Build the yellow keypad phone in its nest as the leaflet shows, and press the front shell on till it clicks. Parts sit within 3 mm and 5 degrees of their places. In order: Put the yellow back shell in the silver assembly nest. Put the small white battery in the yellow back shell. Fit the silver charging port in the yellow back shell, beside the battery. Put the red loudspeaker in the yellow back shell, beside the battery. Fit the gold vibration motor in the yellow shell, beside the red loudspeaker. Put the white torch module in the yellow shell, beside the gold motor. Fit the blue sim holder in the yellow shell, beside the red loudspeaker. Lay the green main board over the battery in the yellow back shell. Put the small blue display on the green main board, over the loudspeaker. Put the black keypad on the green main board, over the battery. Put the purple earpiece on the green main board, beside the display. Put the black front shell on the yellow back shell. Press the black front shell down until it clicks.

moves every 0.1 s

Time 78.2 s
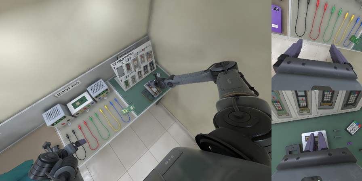C566 R536712366465580548576494564014e609599316 L417666231500599516571489570094e464648158 E460566

R500503500
R500504499
R500504499
hold
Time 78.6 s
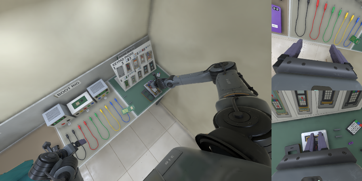C566 R536714366465580548576494564014e608600316 L417666231500599516571489570094e464648158 E460566

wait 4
R500500500500500500503
hold
hold
hold
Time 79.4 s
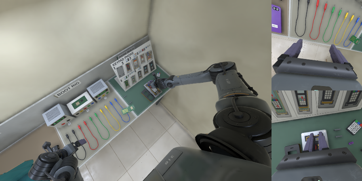C566 R536714366465580548576494564017e608600316 L417666231500599516571489570094e464648158 E460566

hold
hold
R500495500
R500490500
R500487501
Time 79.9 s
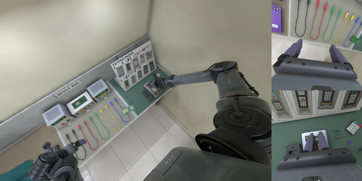C566 R536712366465580549576494564017e609598316 L417666231500599516571489570094e464648158 E460566

R500488501
R500493500
hold
hold
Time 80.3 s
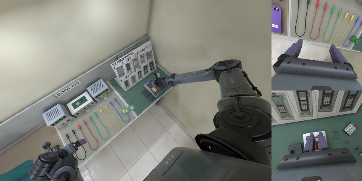C566 R536708366465580549576494564017e611596316 L417666231500599516571489570094e464648158 E460566

hold
hold
R503496500500503501509
R506492500500507501500
R510493500500512500500
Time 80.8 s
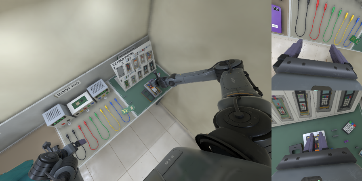C566 R537707366467580550579495560021e612595316 L417666231500599516571489570094e464648158 E460566

R513496499500516501500
R513499499500518501500
R513500499500518501500
R513500499500518501500
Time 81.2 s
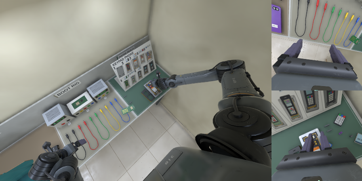C566 R543706365480580557592496538026e613596315 L417666231500599516571489570094e464648158 E460566

R513500499500519501500
R513501499500519501500
R513501499500518501500
R513500500500518501500
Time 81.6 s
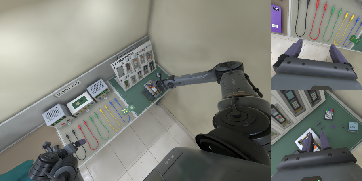C566 R549706365495580560599498511026e612598314 L417666231500599516571489570094e464648158 E460566

R513500500500519501500
R513500499500519501500
R513501499501518500500
R514503499501517500500
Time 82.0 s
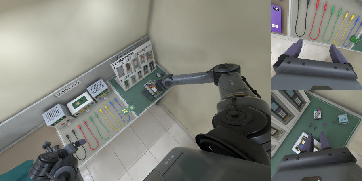C566 R555706365511579560598499482026e611601314 L417666231500599516571489570094e464648158 E460566

R514505499500516501500
R510507499500511501500
R506509500500505500500
R502508500
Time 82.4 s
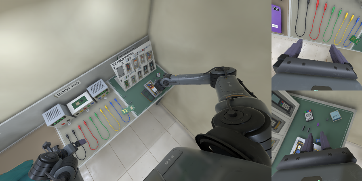C566 R559708364520579558594501466026e609605312 L417666231500599516571489570094e464648158 E460566

R501506500
R500503500
hold
hold
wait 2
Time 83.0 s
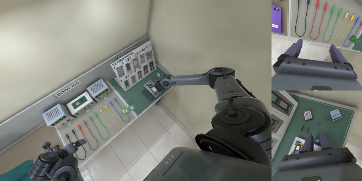C566 R560711364521579558594500466026e609605312 L417666231500599516571489570094e464648158 E460566

R499504501500501500500
R499508501
R498511500
R499511500
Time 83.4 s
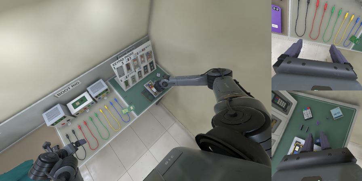C566 R559714365521579557594500465026e607607312 L417666231500599516571489570094e464648158 E460566

R500510500
R499508500
hold
R500501500
